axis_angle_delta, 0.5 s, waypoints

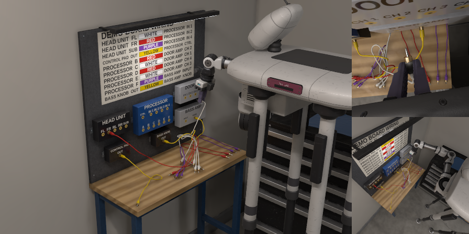R 741 -237 285, 22 3 -97, 9 -100 -1, 11. Camera -781 1483 1117, 65 -66 -38, -71 -71 0

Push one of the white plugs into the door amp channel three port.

position: 0.7 -2.3 1.3; rotation: -0.07 -0.11 -0.99 4.8; gripper: 0.0
